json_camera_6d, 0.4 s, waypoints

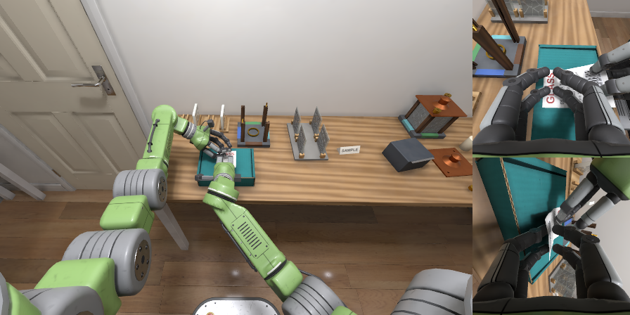R -38 30 789, 0 -29 96, 0 -96 -29, 3, tips 18 -10 146, 18 9 146, -18 9 146, -18 -9 147. L -41 -31 845, 78 39 49, -1 79 -62, 4, tips 18 10 146, 18 -10 146, -18 -8 146, -18 11 147. Base. Head 0 52. Camera 1555, 0 -62 -78
{"right": {"position": [-0.038, 0.030, 0.789], "rotation": [-1.000, -0.006, 0.001, 0.005, -0.958, -0.288], "gripper": 0.003, "thumb": [0.018, -0.010, 0.146], "index": [0.018, 0.009, 0.146], "middle": [-0.018, 0.009, 0.146], "ring": [-0.018, -0.009, 0.147]}, "left": {"position": [-0.041, -0.031, 0.845], "rotation": [0.629, -0.476, -0.615, -0.008, 0.787, -0.617], "gripper": 0.004, "thumb": [0.018, 0.010, 0.146], "index": [0.018, -0.010, 0.146], "middle": [-0.018, -0.008, 0.146], "ring": [-0.018, 0.011, 0.147]}, "base": [0.000, 0.000, 0.000], "head": [0.001, 0.899]}

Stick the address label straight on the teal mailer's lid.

{"right": {"position": [-0.038, 0.030, 0.788], "rotation": [-1.000, -0.005, 0.001, 0.005, -0.958, -0.287], "gripper": 0.038, "thumb": [0.018, -0.031, 0.146], "index": [0.018, 0.023, 0.147], "middle": [-0.018, 0.023, 0.147], "ring": [-0.018, -0.031, 0.145]}, "left": {"position": [-0.041, -0.026, 0.849], "rotation": [0.631, -0.477, -0.612, -0.008, 0.785, -0.620], "gripper": 0.004, "thumb": [0.018, 0.010, 0.147], "index": [0.018, -0.010, 0.147], "middle": [-0.018, -0.014, 0.148], "ring": [-0.018, 0.009, 0.147]}, "base": [0.000, 0.000, 0.000], "head": [0.001, 0.899]}
